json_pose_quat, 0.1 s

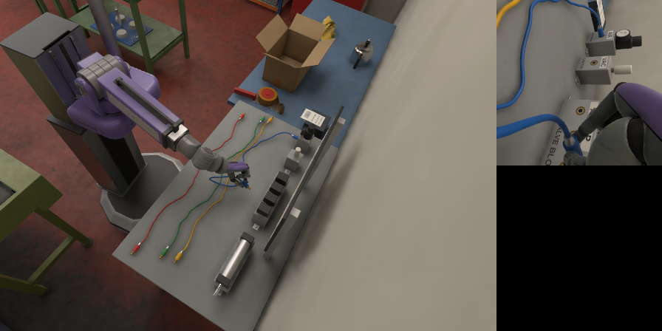R 677 -53 101, 59 -25 -77, 38 93 -1, 0, tips 15 37 121, 16 62 122, 7 33 70, -8 29 65, -17 31 56. Base. Camera 811 -568 1126, -13 50 -86, 91 40 10
{"arm": {"position": [0.677, -0.053, 0.101], "rotation": [0.335, 0.177, 0.923, -0.072], "gripper": 0.000, "thumb": [0.015, 0.037, 0.121], "index": [0.016, 0.062, 0.122], "middle": [0.007, 0.033, 0.070], "ring": [-0.008, 0.029, 0.065], "little": [-0.017, 0.031, 0.056]}, "base": [0.000, 0.000, 0.000]}

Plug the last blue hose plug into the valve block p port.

{"arm": {"position": [0.687, -0.009, 0.101], "rotation": [0.340, 0.098, 0.935, -0.037], "thumb": [0.019, 0.059, 0.110], "index": [0.019, 0.039, 0.114], "ring": [-0.008, 0.029, 0.063], "little": [-0.016, 0.031, 0.057]}}
